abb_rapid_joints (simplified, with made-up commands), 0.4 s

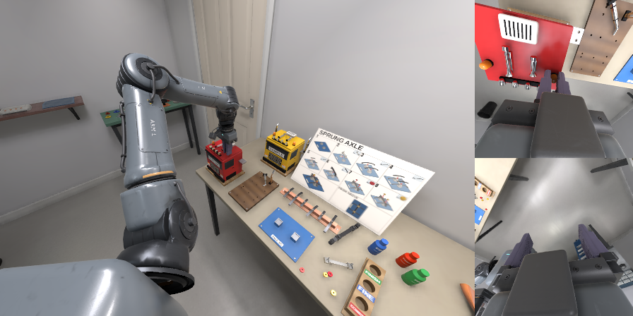R joints 163 -10 146 63 -45 115 106, 420 -375 629, 0 0 -100, 0 -100 0, 94. L joints 22 133 -58 96 -57 36 113, 174 725 200, 0 0 -100, 59 -81 0, 14. Torso joints 514. Base. Head 85 39. Camera 167 85 678, 7 77 -63, 100 -9 0
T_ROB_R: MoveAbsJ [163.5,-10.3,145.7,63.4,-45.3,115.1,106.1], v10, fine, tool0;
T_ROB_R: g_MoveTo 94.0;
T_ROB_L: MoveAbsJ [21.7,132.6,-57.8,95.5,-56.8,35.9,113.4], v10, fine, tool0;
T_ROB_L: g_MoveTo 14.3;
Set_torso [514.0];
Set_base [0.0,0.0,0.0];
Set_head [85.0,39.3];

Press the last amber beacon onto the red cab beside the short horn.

T_ROB_L: MoveAbsJ [22.3,131.9,-58.5,95.9,-56.3,34.9,113.8], v30, fine, tool0;
T_ROB_L: g_MoveTo 0.3;
Set_base [-0.1,0.1,0.0];
